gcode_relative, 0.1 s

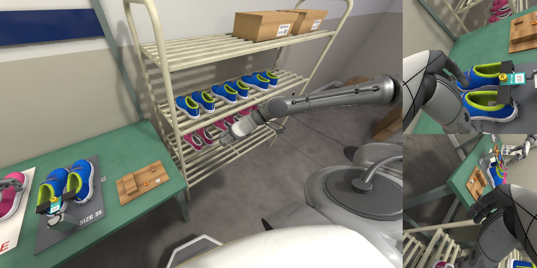R 464 -316 157, 44 8 -90, -16 99 1, 70, tips 12 8 134, 25 94 136, 6 94 136, -11 94 131. L 494 489 175, 4 -6 -100, -70 71 -7, 40, tips 13 -12 128, 16 -89 129, 7 -47 80, -11 -43 71. Base. Camera 128 -30 624, 65 -26 -72, -38 -93 0

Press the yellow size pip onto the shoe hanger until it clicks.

T2 G91 G1 X1.9 Y14.7 Z6.6 A-0.6 B-0.6 C-3.6 S39.6
T2 M100 (thumb) 0.4 -2.4 -0.1
